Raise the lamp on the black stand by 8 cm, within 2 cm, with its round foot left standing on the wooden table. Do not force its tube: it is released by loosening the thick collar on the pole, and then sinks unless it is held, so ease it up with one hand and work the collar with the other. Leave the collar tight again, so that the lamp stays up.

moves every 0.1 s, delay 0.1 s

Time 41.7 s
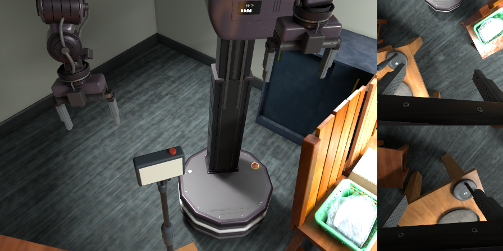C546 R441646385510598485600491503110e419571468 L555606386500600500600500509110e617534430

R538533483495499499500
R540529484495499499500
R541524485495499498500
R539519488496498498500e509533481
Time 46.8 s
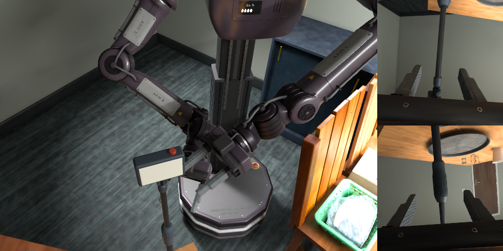C546 R491684352468534412594500466075e447633440 L499645345421534450554500416060e611579410

L501498502
R501499500 L502498503
hold
hold
hold
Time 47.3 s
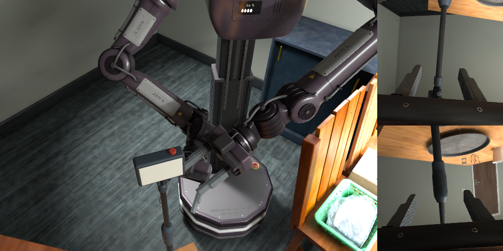C546 R491684351468534412594500466075e447633439 L499645346421535450554500416060e611579410

R498502495 L495502497
R495505487 L488505493
R492509478 L479509490
R489511473500500500476e501498495 L473511486500500500476
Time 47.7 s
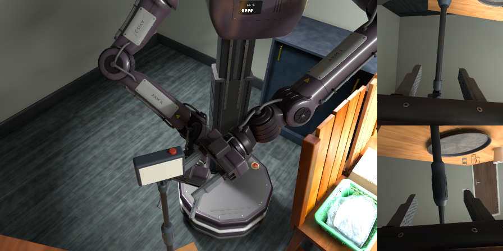C546 R489686347468534412594500466075e447633439 L495647343421535450554500416060e608581410

R490511474e502499494 L474511486
R492508477e504500495 L479508488e474526504
R496506484 L485505491e481524505
R498503490 L492504495
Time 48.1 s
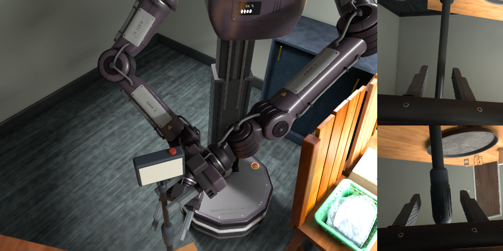C546 R484691335468534412594500466057e448633437 L484652337421535450553500415036e596591410

R499501496 L497501499
L500499501
R501498501
R501498501500500500460 L501499501500500500464
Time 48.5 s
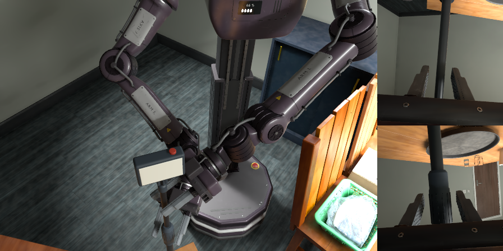C546 R484691333468534412594500466051e449633437 L482652335421535450553500415036e593595411

R501499501500500500460
R501499501500500500460
R501499501500500500460
R501498502500500500469
